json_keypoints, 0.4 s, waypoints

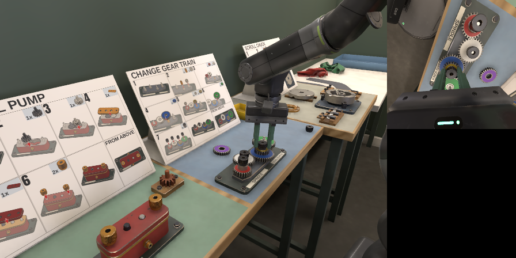R 460 -85 70, 0 0 -100, 77 64 0, 26. Camera 57 524 442, 69 -59 -42, -65 -76 -1
{"arm": {"points": [459.7, -85.1, 190.2, 442.1, -99.7, 70.2, 477.3, -70.2, 70.2]}}

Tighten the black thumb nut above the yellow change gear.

{"arm": {"points": [459.7, -85.1, 190.7, 450.1, -82.2, 70.7, 469.3, -87.6, 70.7]}}
